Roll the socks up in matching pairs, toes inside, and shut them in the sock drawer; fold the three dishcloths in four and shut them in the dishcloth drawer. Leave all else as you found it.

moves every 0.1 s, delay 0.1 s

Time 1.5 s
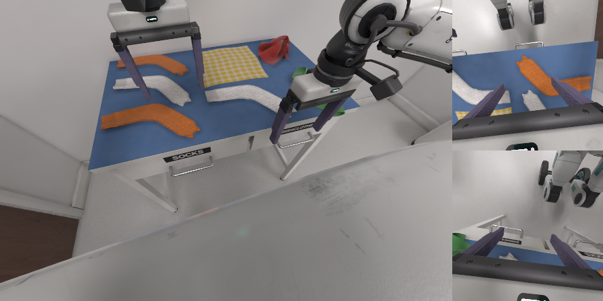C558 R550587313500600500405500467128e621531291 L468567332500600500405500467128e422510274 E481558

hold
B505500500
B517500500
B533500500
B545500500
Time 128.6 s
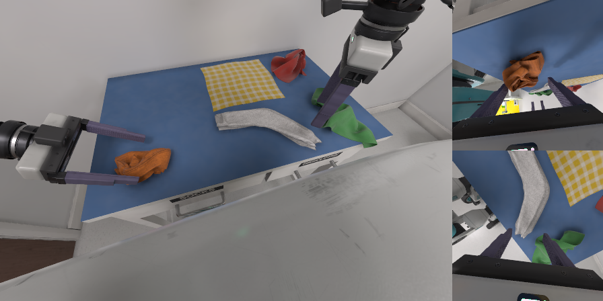C558 R562572319500600500544500590084e625526285 L449585292582555513484500599110e370544212 E481558

L497493499
L494491500499500501496
L492488500498499501500
L490487500498498501494
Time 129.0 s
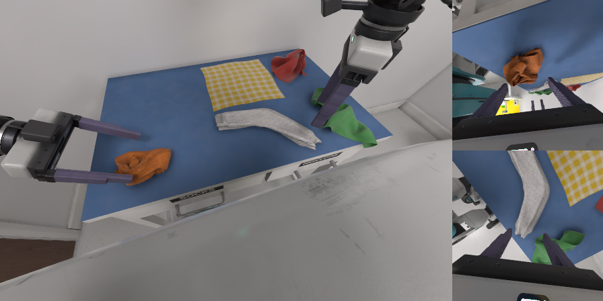C558 R562572319500600500544500590084e625526285 L447581292582556513484501599110e370543211 E481558

L488486499497498501500
L487485499496498501500
L487486500496498502500
L487488500496497502496
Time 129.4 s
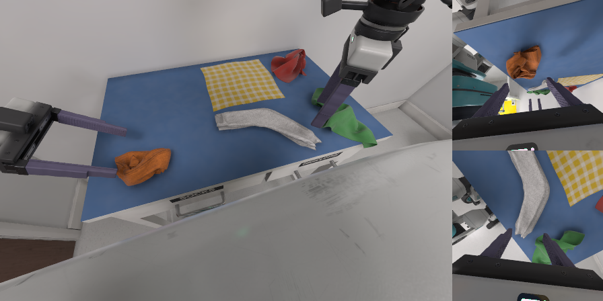C558 R562572319500600500544500590084e625526285 L441575291580558513480505598104e369541210 E481558

L489491500496497502500
L491494499496497501500
L493498499495496501500
L493500499494495500495
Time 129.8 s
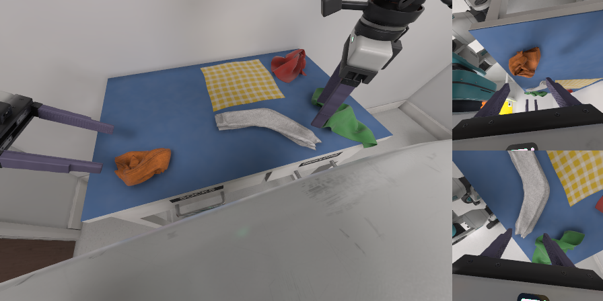C558 R562572319500600500544500590084e625526285 L436571291578561513475511596100e369539209 E481558

L494501499493494499500
L494501499492493499497
L494501499491492500500
L494501499490492500497
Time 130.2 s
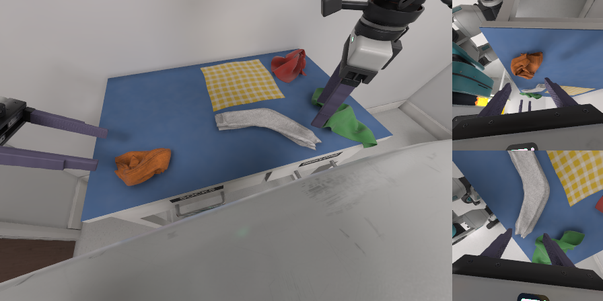C558 R562572319500600500544500590084e625526285 L434571290577562514466522591092e369538208 E481558

L495502499489491499500e499495497
L495502499488490499500
L494501499487489500500
L494503499487488500495
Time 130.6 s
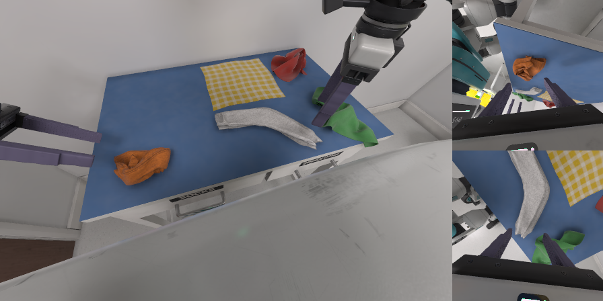C558 R562572319500600500544500590084e625526285 L431571290576564514453538580089e369536207 E481558

L495503499487488499500
L496502499486488499497
L495502499486488499500
L495503499486488499497
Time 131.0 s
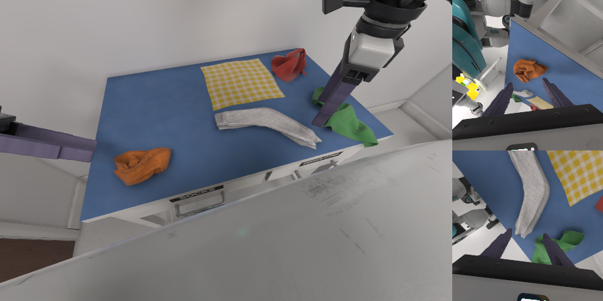C558 R562572319500600500544500590084e625526285 L429572290574566514440554560081e369535206 E481558

L496503499486488499500
L496502500487488500500
L496502500487489500500
L497502499487489499495
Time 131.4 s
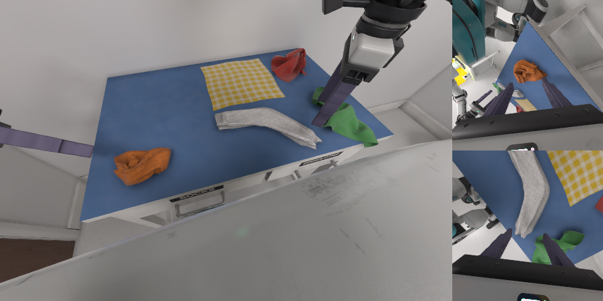C558 R562572319500600500544500590084e625526285 L427573289572568514432565535078e369535206 E481558

L497502499488489499500
L497502499489490499497
L497502499489491499500
L497502499490492500497
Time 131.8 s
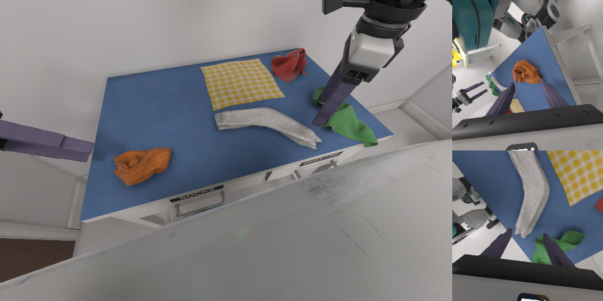C558 R562572319500600500544500590084e625526285 L426574289571569513430570511070e369534206 E481558

L498502500492492500500
L498502500493493500497
L498501500494495500500
L498500500495496499500
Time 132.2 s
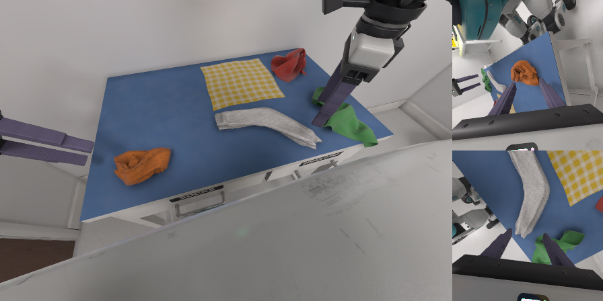C558 R562572319500600500544500590084e625526285 L424575289570571512430571494064e369534206 E481558

hold
hold
hold
L502500500502503502503
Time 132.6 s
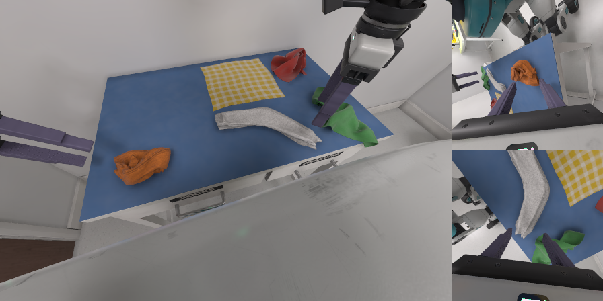C558 R562572319500600500544500590084e625526285 L424575289570570512430571489064e369534206 E481558

L503500499504506503504
L503500499505507503500
L503500499506508503506e500496504
L504500500506510504500
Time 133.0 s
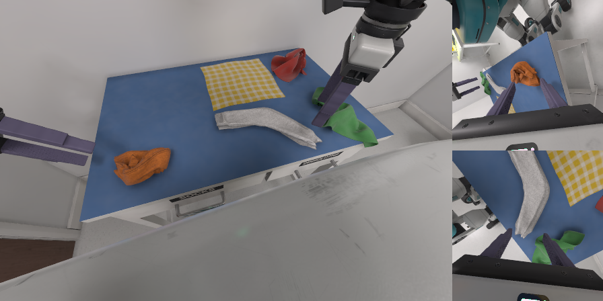C558 R562572319500600500544500590084e625526285 L425575288568573510427568500070e369534207 E481558

L504500500507510504500
L504499499508511504500
L504499498508512504504
L505499499509512505500
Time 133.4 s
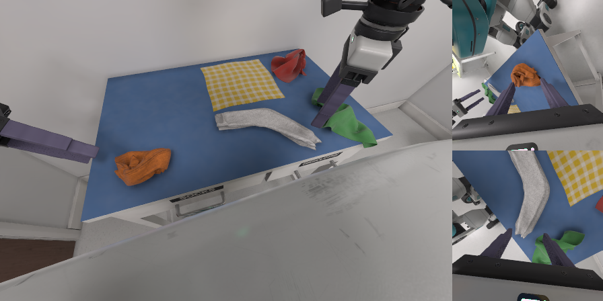C558 R562572319500600500543500590084e625526285 L427576288565576507425562520074e369534210 E481558

L505499499509513505500
L505499499509513505500
L505500499509513505504
L505500499509514506500
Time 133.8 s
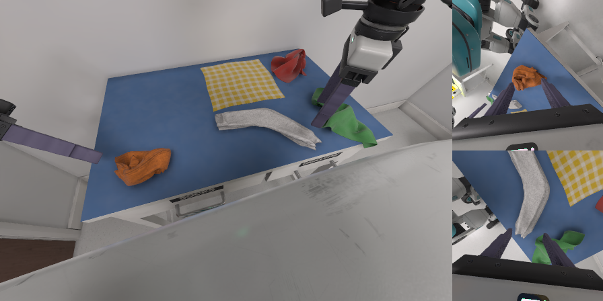C558 R562572319500600500544500590084e625526285 L429575287560579506426554540074e369533212 E481558

L505499499510514506500
L505499499510513505500
L506499499509513505504
L506500499509513505500
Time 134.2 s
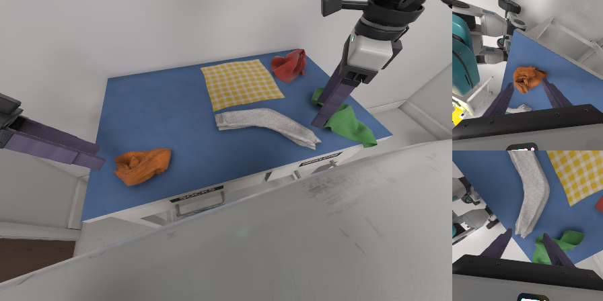C558 R562572319500600500544500590084e625526285 L431575287554584506433539563078e370533214 E481558

L506500499509513505500
L505500499509513505500e501496502
L506499499508513505504
L506499499508511505500
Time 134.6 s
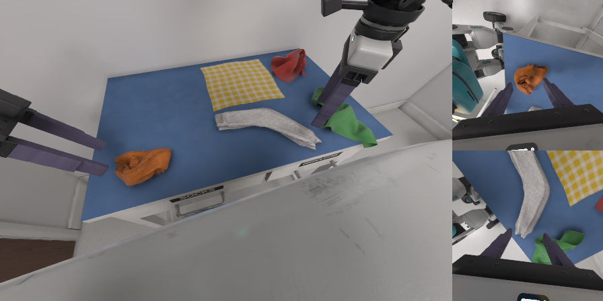C558 R562572319500600500544500590084e625526285 L434575287548587507447522582086e370532215 E481558

L506500499508510504500
L505499499507510503500
L505499499506510503504
L506500499505508503500
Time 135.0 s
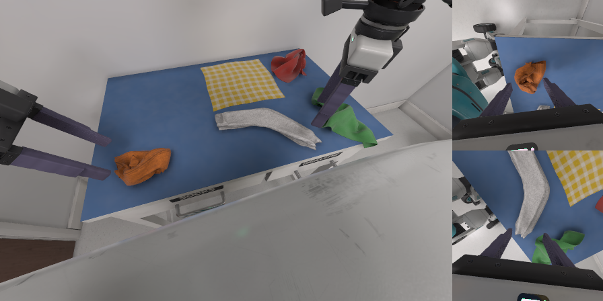C558 R562572319500600500544500590084e625526285 L437575286544589510460509591090e370531216 E481558

L506500500505507503500
L505500500505506503500
L505501500503505502500
L505504500501502502500
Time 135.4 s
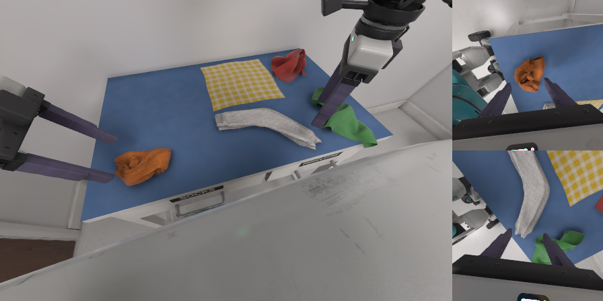C558 R562572319500600500544500590084e625526285 L439575286541590512470501595090e370531217 E481558

L506508500500500503503
L506513500499500504500
L506518500498500503500
L506521500499500502500
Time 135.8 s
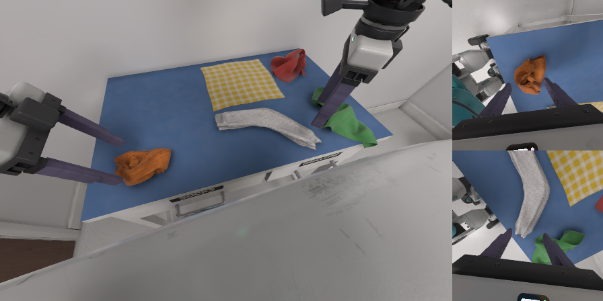C558 R562572319500600500544500590084e625526285 L441578286537592512471500596090e371532221 E481558

L506521500500500502500
L504517500500500502500e501500506
L503512500499500502500e501499504
L502506500
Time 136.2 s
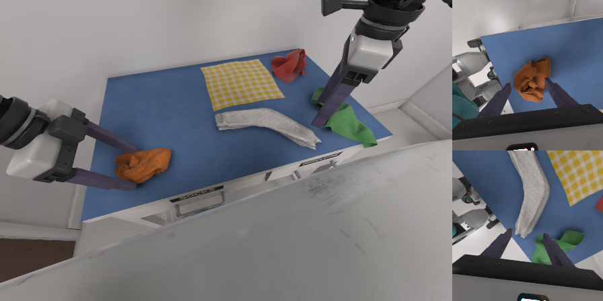C558 R562572319500600500544500590084e625526285 L444588286534594510471500596093e371533223 E481558

hold
hold
L500500500500500500497
hold
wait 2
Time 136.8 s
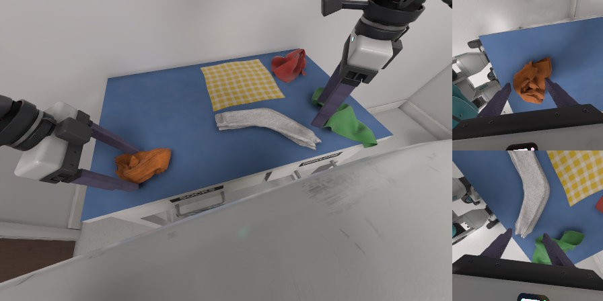C558 R562572319500600500544500590084e625526285 L444589286533594510471500596090e372534224 E481558

L500500500500500500497
hold
L500500500500500500497
hold
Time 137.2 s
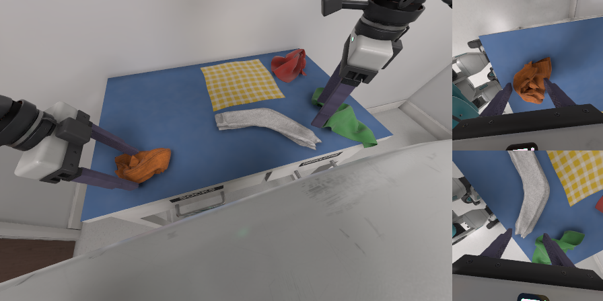C558 R562572319500600500544500590084e625526285 L444589286533594510471500596084e372534224 E481558

L500500500500500500497
hold
L500500500500500500497
hold
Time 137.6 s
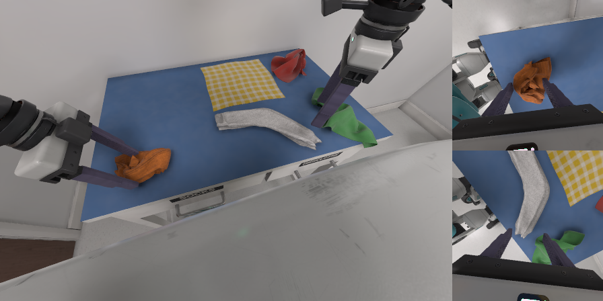C558 R562572319500600500544500590084e625526285 L444589286533594510471500596078e372534224 E481558

L500500500500500500497
hold
L500500500500500500497
hold
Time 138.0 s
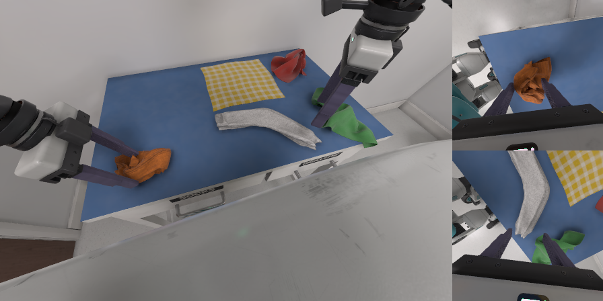C558 R562572319500600500544500590084e625526285 L444589286533594510471500596072e372534224 E481558

L500500500500500500497
hold
L500500500500500500497
hold
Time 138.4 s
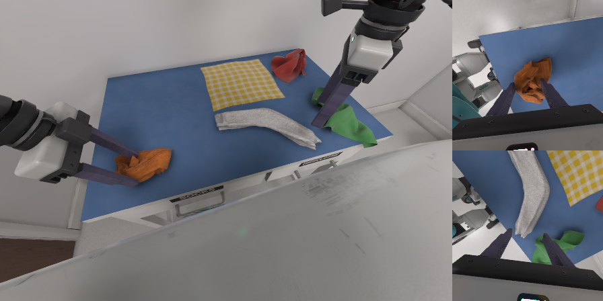C558 R562572319500600500544500590084e625526285 L444589286533594510471500596066e372534224 E481558

L500500500500500500497
hold
L500500500500500500497
hold
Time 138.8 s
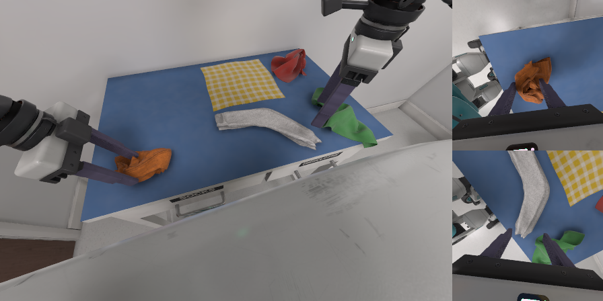C558 R562572319500600500544500590084e625526285 L444589286533594510471500596060e372534224 E481558

L500500500500500500497
hold
L500500500500500500497
hold
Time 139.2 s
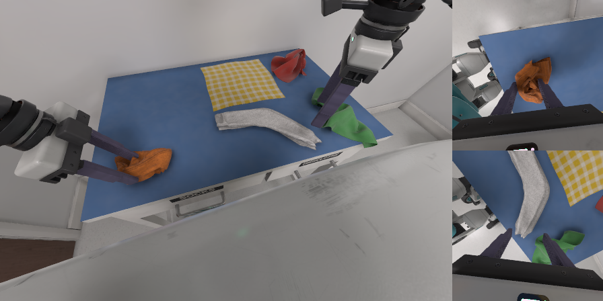C558 R562572319500600500544500590084e625526285 L444589286533594510471500596054e372534224 E481558

L500500500500500500497
hold
L500500500500500500497
hold
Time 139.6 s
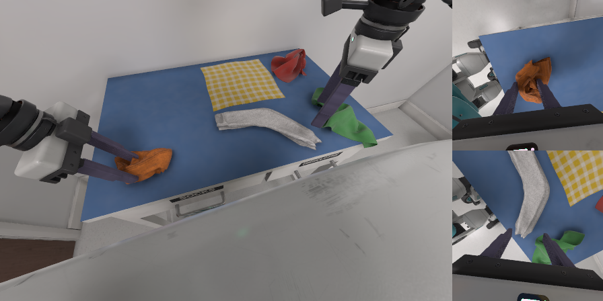C558 R562572319500600500544500590084e625526285 L444589286533594510471500596048e372534224 E481558

L500500500500500500497
hold
L500500500500500500497
hold
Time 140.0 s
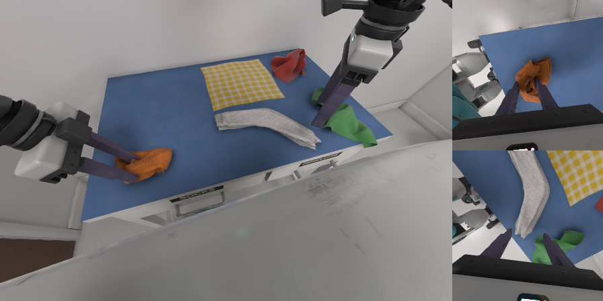C558 R562572319500600500544500590084e625526285 L444589286533594510471500596042e372534224 E481558

L500500500500500500497
hold
L500500500500500500497
hold
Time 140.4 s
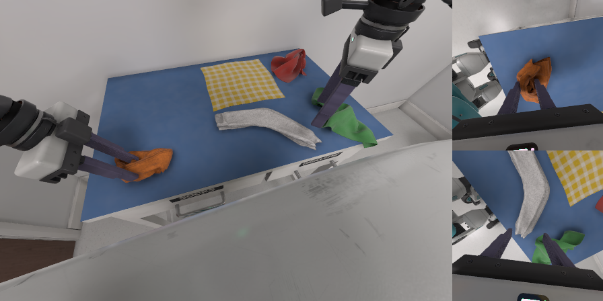C558 R562572319500600500544500590084e625526285 L444589286533594510471500596036e372534224 E481558

L500500500500500500497
hold
L500500500500500500497
hold
